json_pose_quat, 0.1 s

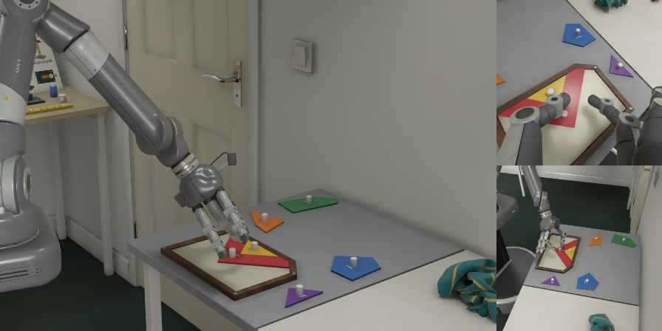R 564 -26 86, 54 -34 -77, -43 -90 11, 31, tips 0 -28 175, 30 124 158, 0 26 178, -30 122 159. Camera -61 -1603 812, 36 88 -32, 93 -38 0
{"arm": {"position": [0.564, -0.026, 0.086], "rotation": [0.122, 0.922, -0.189, 0.317], "gripper": 0.031, "thumb": [0.000, -0.028, 0.175], "index": [0.030, 0.124, 0.158], "middle": [0.000, 0.026, 0.178], "ring": [-0.030, 0.122, 0.159]}}

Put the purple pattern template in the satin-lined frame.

{"arm": {"position": [0.573, -0.051, 0.088], "rotation": [0.146, 0.907, -0.252, 0.304], "gripper": 0.023, "thumb": [0.000, -0.024, 0.175], "index": [0.030, 0.125, 0.157], "middle": [0.000, 0.021, 0.178], "ring": [-0.030, 0.124, 0.158]}}
